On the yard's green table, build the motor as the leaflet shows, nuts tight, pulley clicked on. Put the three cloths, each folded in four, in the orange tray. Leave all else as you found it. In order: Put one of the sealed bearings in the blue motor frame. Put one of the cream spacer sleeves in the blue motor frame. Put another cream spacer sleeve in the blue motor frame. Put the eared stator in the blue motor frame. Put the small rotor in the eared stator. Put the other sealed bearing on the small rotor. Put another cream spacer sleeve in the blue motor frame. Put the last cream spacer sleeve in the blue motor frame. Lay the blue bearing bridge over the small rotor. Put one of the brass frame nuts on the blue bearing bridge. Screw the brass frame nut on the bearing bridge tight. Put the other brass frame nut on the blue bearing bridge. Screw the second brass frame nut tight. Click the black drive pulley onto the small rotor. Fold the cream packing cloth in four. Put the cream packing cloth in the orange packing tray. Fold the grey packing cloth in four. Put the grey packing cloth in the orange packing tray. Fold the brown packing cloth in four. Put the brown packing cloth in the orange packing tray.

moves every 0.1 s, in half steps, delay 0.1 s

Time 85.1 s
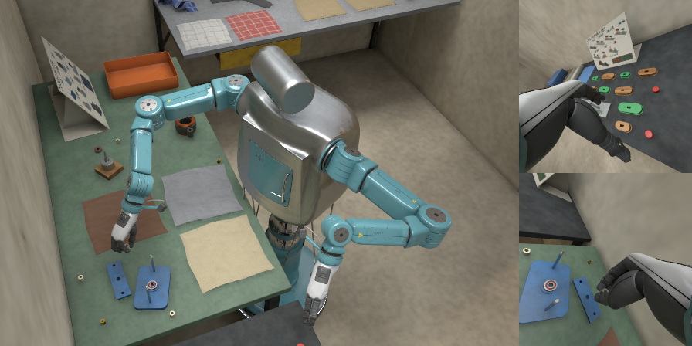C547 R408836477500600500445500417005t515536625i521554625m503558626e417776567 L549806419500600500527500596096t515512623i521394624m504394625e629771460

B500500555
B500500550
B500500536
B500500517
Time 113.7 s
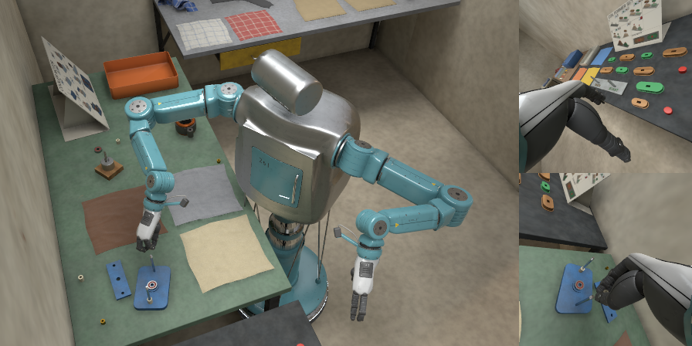C547 R424837483500600500454500411002t515537624i520548624m503559626e409777572 L574807422500600500510500599096t515512623i521394624m504394625e644771475

Ri500498499
Rt499509497
hold
R500502500t499510497i500497499m501492497
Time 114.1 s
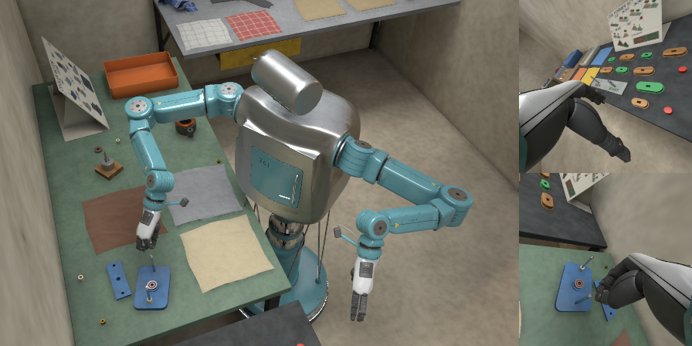C547 R424837483500600501453501412002t515537624i521548624m503559626e409777572 L574807422500600500510500599096t515512623i521394624m504394625e644771475

R500504498i500496499m501491496
R499510494
R499514492t499511496
R499518492t499512496i499496498
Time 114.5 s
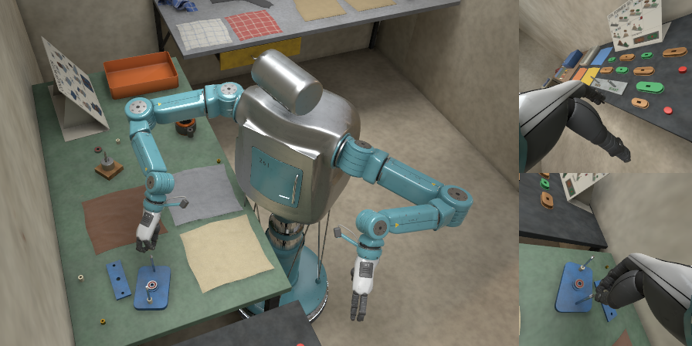C547 R424839482500600501453501412001t515537624i521547624m503559626e410778571 L574807422500600500510500599096t515512623i521394624m504394625e644771475

R499520492
R499520492498500500500
R501518496
R500514498
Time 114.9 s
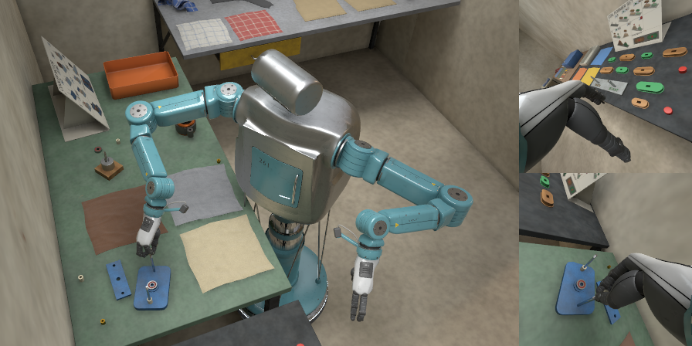C547 R424842480500600500453500412001t515537624i520547624m503559626e410780570 L574807422500600500510500599096t515512623i521394624m504394625e644771475

R500510500
R500506500
hold
hold
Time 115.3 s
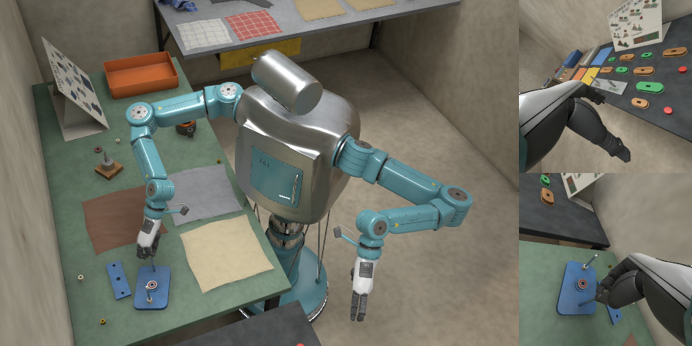C547 R424844480500600500453500412001t515537624i520547624m503559626e410781570 L574807422500600500510500599096t515512623i521394624m504394625e644771475

R500500500
hold
R500502500
hold
R500504500
R500504500
R500504500
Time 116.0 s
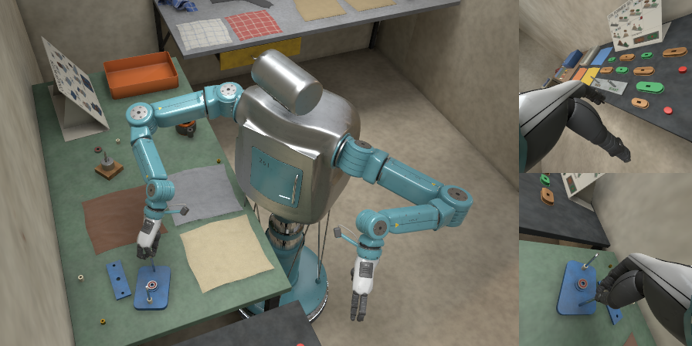C547 R424845480500600500453500412001t515537624i520547624m503559626e410781570 L574807422500600500510500599096t515512623i521394624m504394625e644771475

R500504500
R500504500
R500504500
R500504500
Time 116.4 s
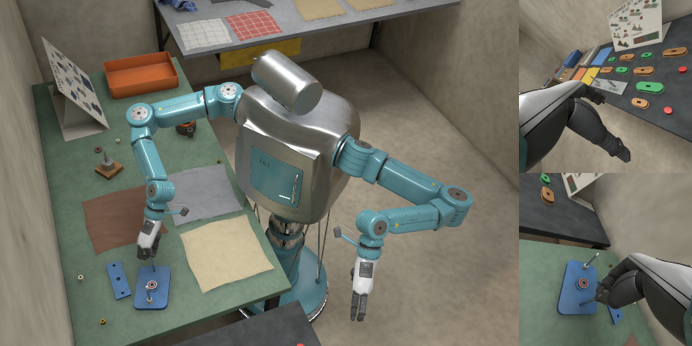C547 R424845480500600500453500412001t515537624i520547624m503559626e410782570 L574807422500600500510500599096t515512623i521394624m504394625e644771475

R500504500
R500504500
R500504500
R500504500
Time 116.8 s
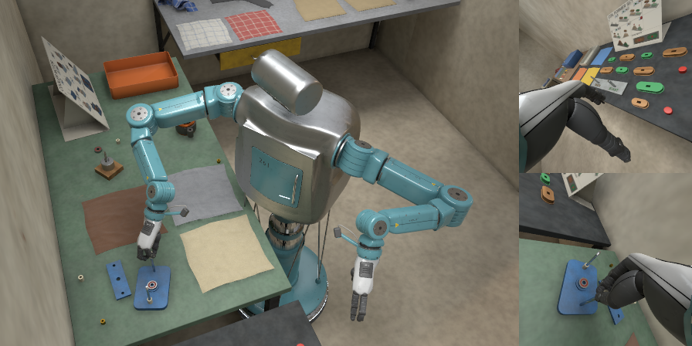C547 R424846480500600500453500412001t515537624i520547624m503559626e410782570 L574807422500600500510500599096t515512623i521394624m504394625e644771475

R500504500
R500504500
R500504500
R500504500
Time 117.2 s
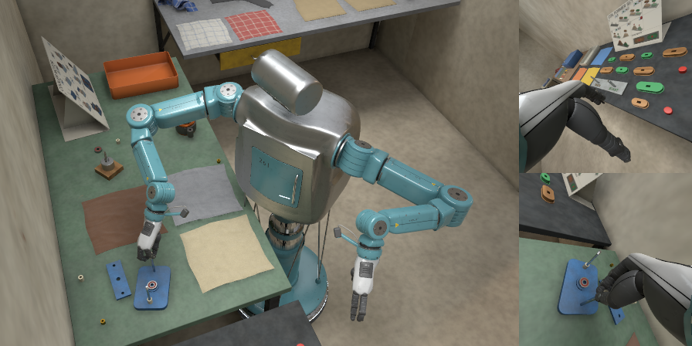C547 R424847480500600500453500412001t515537624i520547624m503559626e411783570 L574807422500600500510500599096t515512623i521394624m504394625e644771475

R500504500
R500504500
Rt498511496m501490495
R500504500
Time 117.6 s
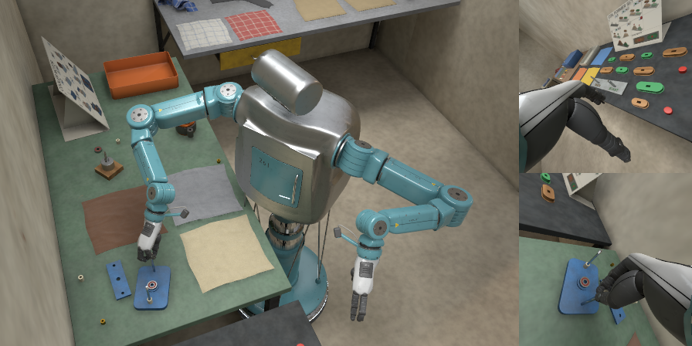C547 R424848480500600500453500412001t515537624i520547624m503559626e411783570 L574807422500600500510500599096t515512623i521394624m504394625e644771475

hold
R500504500
R500504500
R500504500
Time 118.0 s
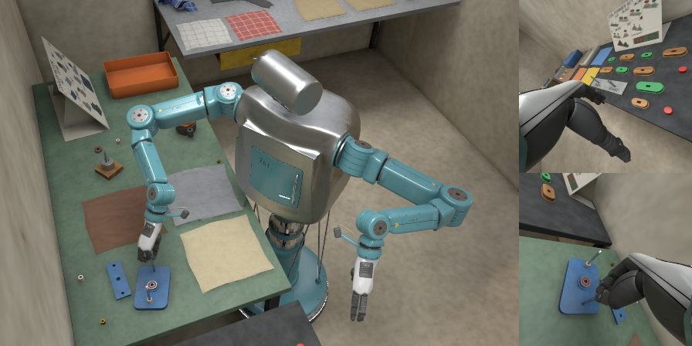C547 R424849480500600500453500412001t514536624i520547623m503559625e411783569 L574807422500600500510500599096t515512623i521394624m504394625e644771475

R500504500
R500504500
R500504500
R500504500
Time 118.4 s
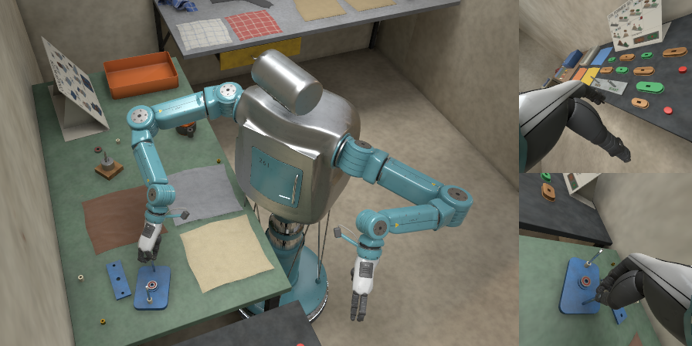C547 R424850480500600500453500412001t514536624i520547623m503559625e411784569 L574807422500600500510500599096t515512623i521394624m504394625e644771475

R500504500
R500504500
R500504500
R500504500
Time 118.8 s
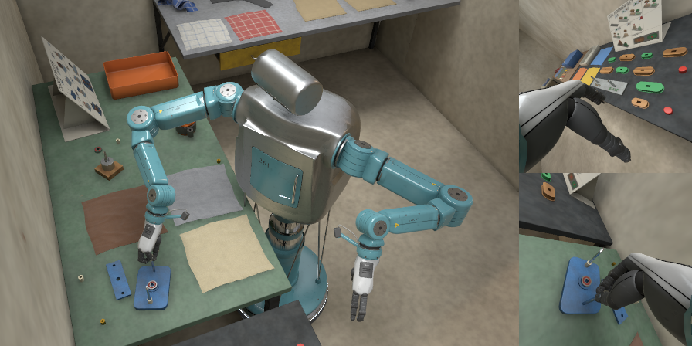C547 R424850480500600500453500412001t514536624i520547623m503559625e411784569 L574807422500600500510500599096t515512623i521394624m504394625e644771475

R500504500
R500504500
R500504500
R500504500
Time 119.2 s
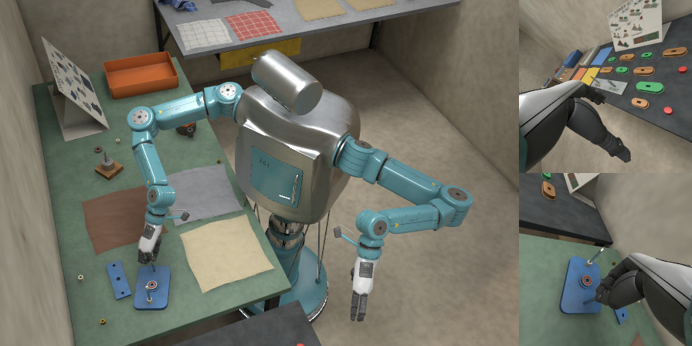C547 R424851480500600500453500412001t514536624i520547623m503559625e411785569 L574807422500600500510500599096t515512623i521394624m504394625e644771475

R500504500
hold
R500504500
R500504500
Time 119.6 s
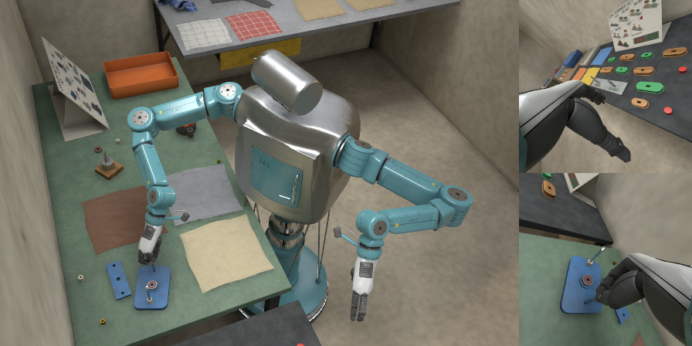C547 R424852480500600500453500412001t514536624i520547623m503559625e411785569 L574807422500600500510500599096t515512623i521394624m504394625e644771475

R500504500
R500504500
R500504500
R500504500
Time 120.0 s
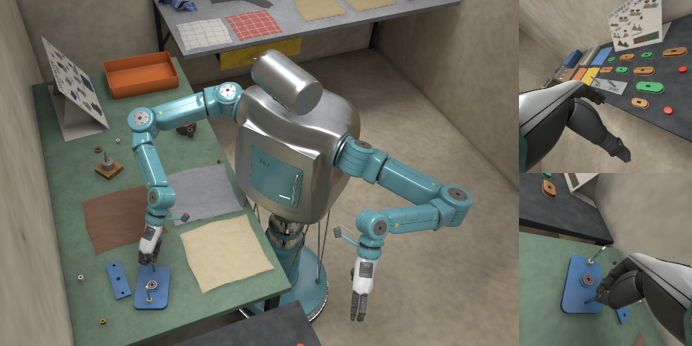C547 R424853480500600500453500412001t514536624i520547623m503559625e411786569 L574807422500600500510500599096t515512623i521394624m504394625e644771475

R500504500
R500504500
R500504500
R500504500
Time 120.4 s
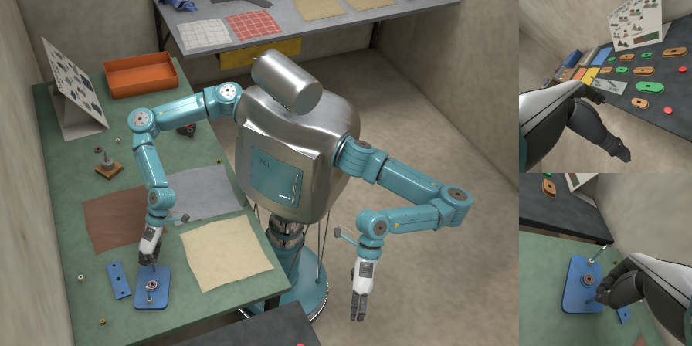C547 R424854480500600500453500412001t514536624i520547623m503559625e411786569 L574807422500600500510500599096t515512623i521394624m504394625e644771475

R500504500
R500504500
R500504500
R500504500
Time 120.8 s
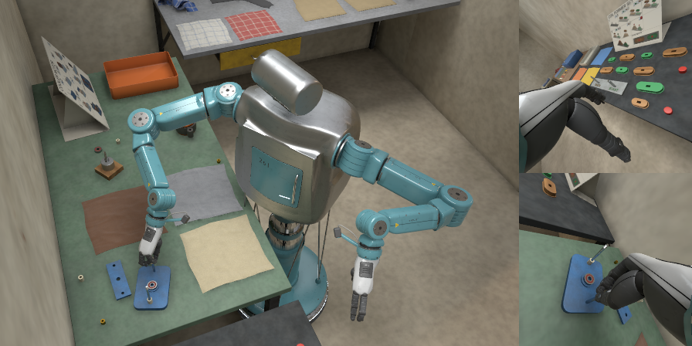C547 R424855480500600500453500412001t514536624i520547623m503559625e411786569 L574807422500600500510500599096t515512623i521394624m504394625e644771475

hold
R500504500
hold
R500504500
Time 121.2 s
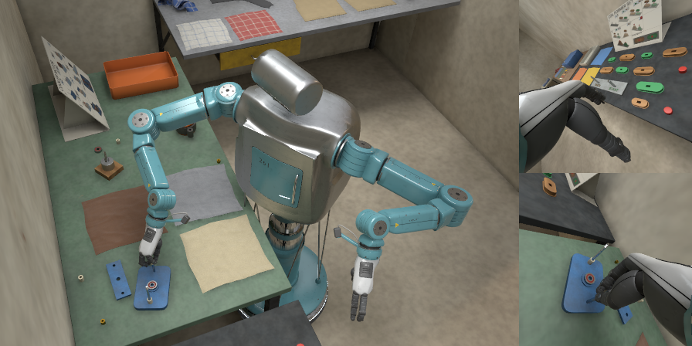C547 R424855480500600500453500412001t514536624i520547623m503559625e412787569 L574807422500600500510500599096t515512623i521394624m504394625e644771475

R498504500
R500504500
R500504500
R500504502
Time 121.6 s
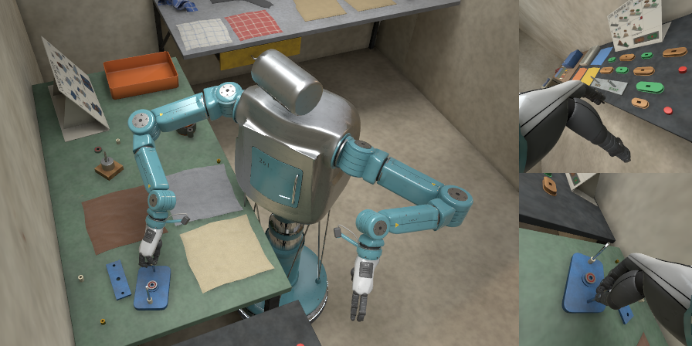C547 R424856480500600500453500412001t514536624i520547623m503558625e412787569 L574807422500600500510500599096t515512623i521394624m504394625e644771475

R500504502
R500504500
R500504500
R500504500
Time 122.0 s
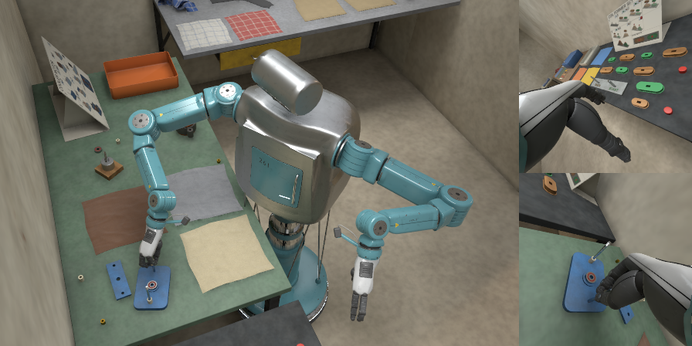C547 R424857480500600500453500412001t514536624i520547623m503558625e412788569 L574807422500600500510500599096t515512623i521394624m504394625e644771475

R500504500
R500504500
R500504500
R500504500
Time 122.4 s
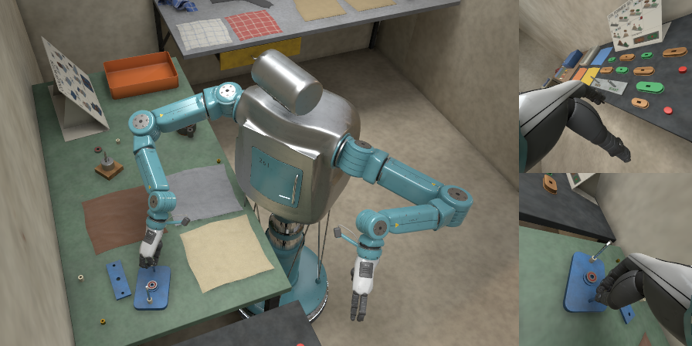C547 R424858480500600500453500412001t514536624i520547623m503558625e412788569 L574807422500600500510500599096t515512623i521394624m504394625e644771475

R500504500
R500504500
R500504500
R500504500
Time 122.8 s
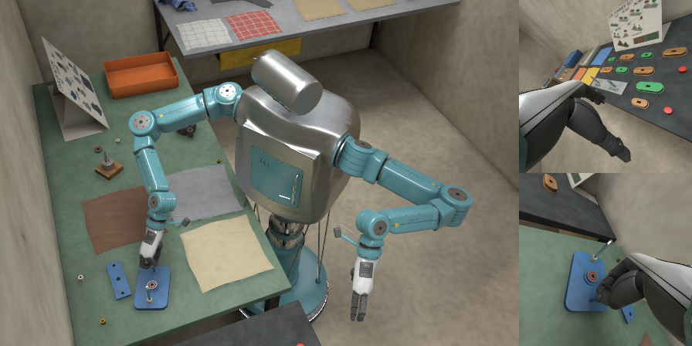C547 R424859480500600500453500412001t514536624i520547623m503558625e412789568 L574807422500600500510500599096t515512623i521394624m504394625e644771475

R500504500
hold
R500504500
R500504500
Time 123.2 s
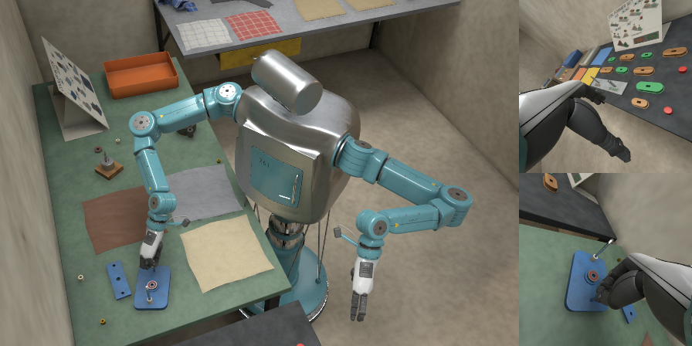C547 R424860480500600500453500412001t514536624i520547623m503558625e412789568 L574807422500600500510500599096t515512623i521394624m504394625e644771475

R500504500
R500504500
R500504500
R500504500
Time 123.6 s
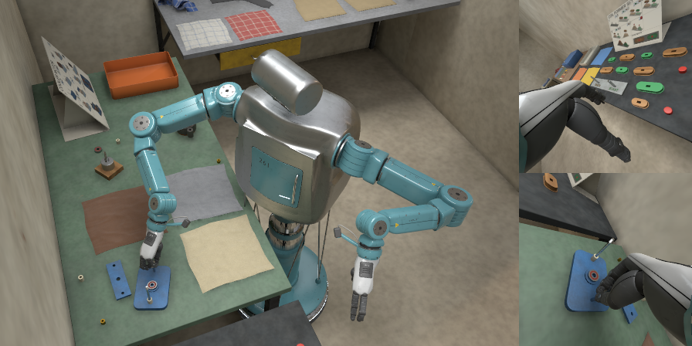C547 R424860480500600500453500412001t514536624i520547623m503558625e412790568 L574807422500600500510500599096t515512623i521394624m504394625e644771475

R500504500
R500504500
R500504500
R500504500
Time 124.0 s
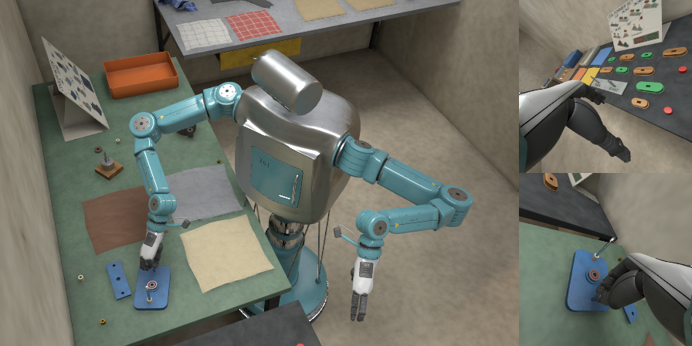C547 R424861480500600500453500412001t514536624i520547623m503558625e412790568 L574807422500600500510500599096t515512623i521394624m504394625e644771475

R500504500
R500504500
R500504500
R500504500
